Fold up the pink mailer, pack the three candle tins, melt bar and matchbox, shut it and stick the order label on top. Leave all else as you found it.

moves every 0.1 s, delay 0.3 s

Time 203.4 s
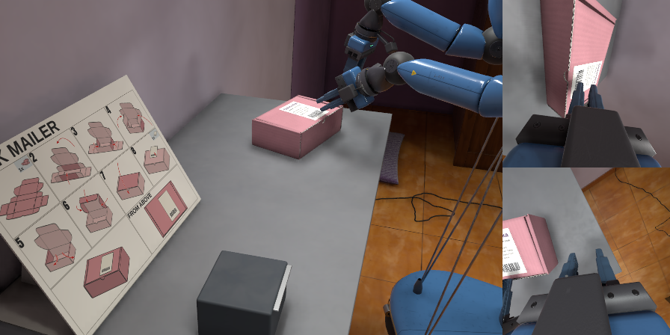C528 R571615601479597515559500580036e654578560 L545618557435560547452420536013e634577468

L470504522
L475506518
L481509513
L490510507
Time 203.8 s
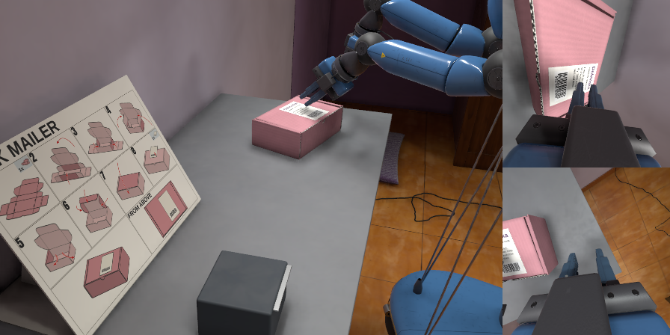C528 R571615601479597515559500580036e654578560 L534618566443571541443430542013e621571482

L498510501
L502508499
hold
L503503497
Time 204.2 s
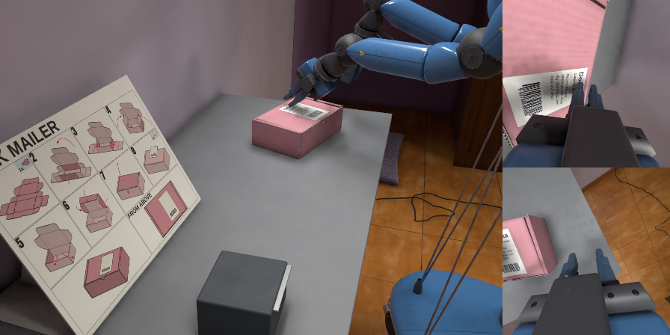C528 R571615601479597515559500580036e654578560 L526622572443571541443430542013e613564490

L506496496
L512494492
L519497486
L520504485
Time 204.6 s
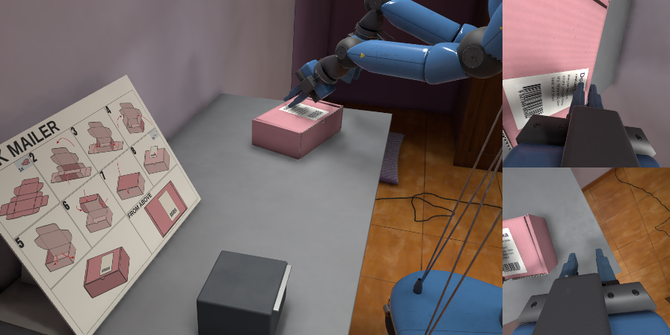C528 R571615601479597515559500580036e654578560 L526622571442570541443429542011e613565490

L512509491
L504508497
L501506499
L502502498
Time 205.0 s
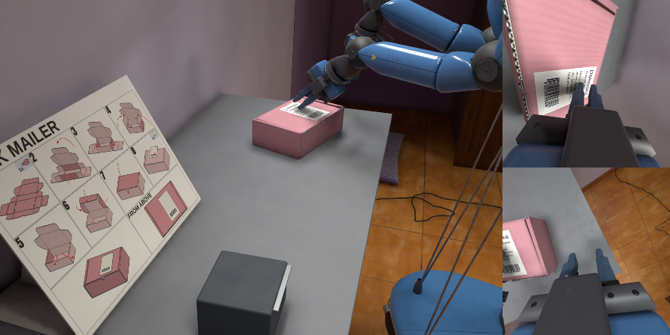C528 R571615601479597515559500580036e654578561 L533622567443571541443430542013e620570484

L505495496
L512493491
L520497485
L520504485
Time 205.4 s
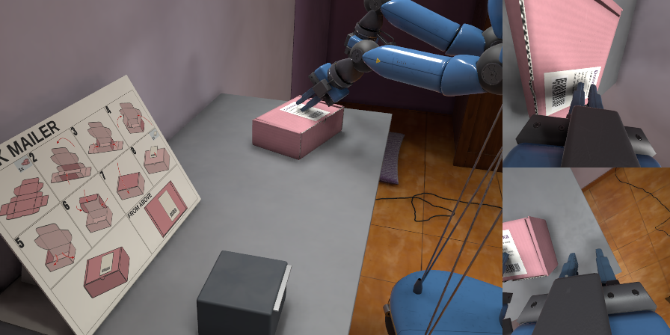C528 R571615601479597515559500580036e654578560 L534622566443571541443429542012e621570482

L511508492
L504508498
hold
hold
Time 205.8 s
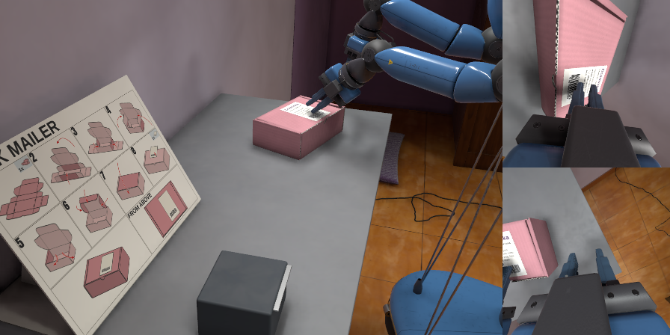C528 R571615601479597515559500580036e654578560 L541622560443571541443430542013e627574476

hold
hold
L501491498500500499540
L502478493500500499540
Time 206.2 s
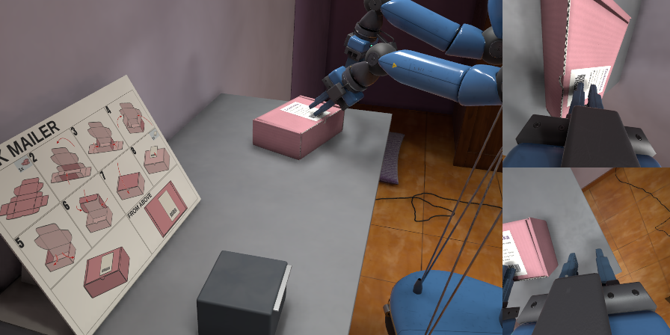C528 R571615601479597515559500580036e654578560 L542623560443571541443429542011e628574475

L503471481500500500540
L507472468500500500540
L508475464500500500540
L508479465500500500529
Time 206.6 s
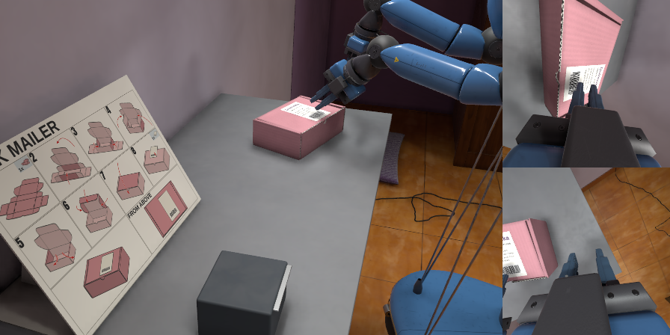C528 R571615601479597515559500580036e654578560 L543617557443571541443430542013e629575474

L506484470
L505488477
L503493487
hold
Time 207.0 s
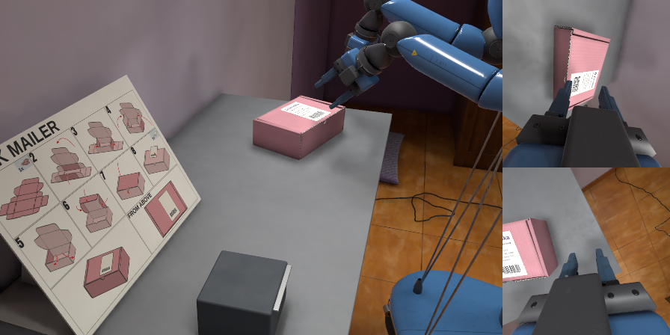C528 R571615601479597515559500580036e654578561 L546606542443571542443430542055e636577464

hold
hold
hold
hold
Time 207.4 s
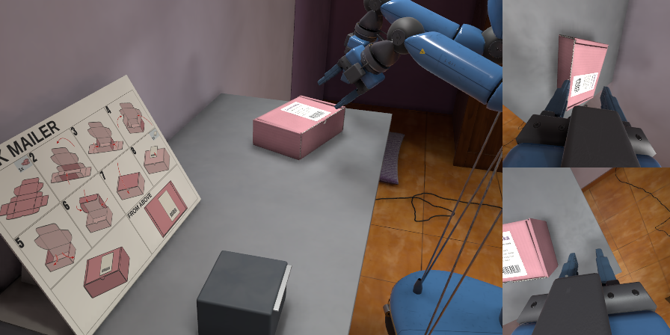C528 R571615601479597515559500580036e654578560 L547604538443571542443430542060e639578461

hold
hold
hold
hold
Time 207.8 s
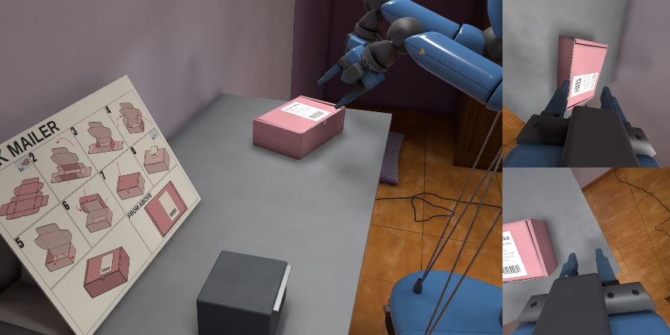C528 R571615601479597515559500580036e654578560 L547604538443571541443430542060e639578461

hold
hold
hold
hold
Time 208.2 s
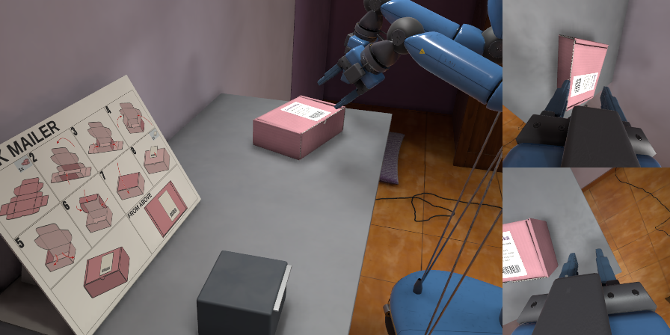C528 R571615601479597515559500580036e654578560 L547604538443571541443430542060e639578461

done
